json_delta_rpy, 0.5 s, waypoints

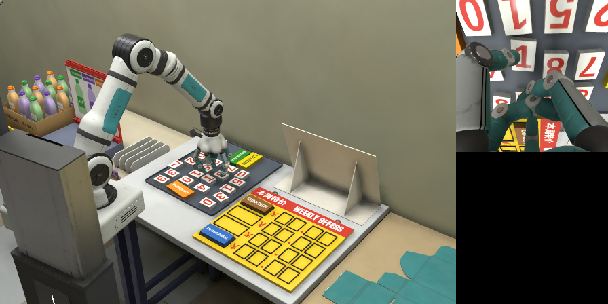R 548 -110 58, -3 0 -100, 40 -91 -1, 66, tips 0 -37 147, -14 4 118, 25 35 147, -25 35 147, 20 7 92. Base. Camera -870 -1069 1173, 72 45 -52, 51 -86 -4

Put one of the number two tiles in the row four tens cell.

{"arm": {"position": {"x": 55.1, "y": 120.3, "z": -5.5}, "rotation": {"roll": -0.1, "pitch": -1.4, "yaw": -29.2}, "thumb": {"thumb_x": 0.0, "thumb_y": -0.1, "thumb_z": 0.0}, "index": {"index_x": -3.2, "index_y": 1.5, "index_z": -4.5}, "middle": {"middle_x": -0.2, "middle_y": 0.7, "middle_z": 0.1}, "ring": {"ring_x": 0.0, "ring_y": -0.1, "ring_z": 0.1}, "little": {"little_x": 0.0, "little_y": -0.5, "little_z": 1.8}}, "base": {"forward": 0.0, "left": 0.1, "turn_left": 0.0}}
